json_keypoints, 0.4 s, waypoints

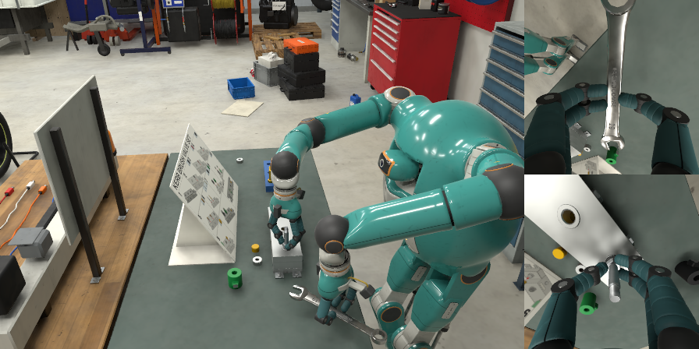R 500 83 83, 1 2 -100, -68 73 1, 9, tips 0 -14 145, 12 12 146, -12 13 146. L 461 375 103, -11 -9 -99, 79 59 -14, 12, tips 0 17 130, 12 -12 131, -12 -12 131. Base. Camera 732 1007 830, -16 -86 -49, -98 20 -4
{"right": {"points": [499.1, 80.4, 202.7, 510.1, 72.6, 82.6, 490.2, 94.0, 82.9], "thumb": [0.0, -13.5, 145.1], "index": [11.5, 12.2, 146.0], "middle": [-11.5, 13.4, 146.2]}, "left": {"points": [474.4, 386.4, 221.5, 474.1, 384.8, 100.5, 448.5, 365.5, 105.1], "thumb": [0.0, 17.1, 129.9], "index": [11.5, -12.5, 131.2], "middle": [-11.5, -12.4, 131.1]}, "base": [0.0, 0.0, 0.000]}

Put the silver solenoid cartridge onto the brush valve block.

{"right": {"points": [496.5, 81.9, 201.8, 497.8, 74.0, 81.6, 500.6, 93.8, 82.0], "thumb": [0.0, -3.5, 141.0], "index": [11.5, 5.3, 143.4], "middle": [-11.5, 4.4, 142.6]}, "left": {"points": [474.3, 386.3, 221.9, 469.2, 381.0, 101.7, 453.4, 369.2, 104.5], "thumb": [0.0, 3.8, 121.6], "index": [11.5, 2.4, 121.3], "middle": [-11.5, 0.4, 123.1]}}
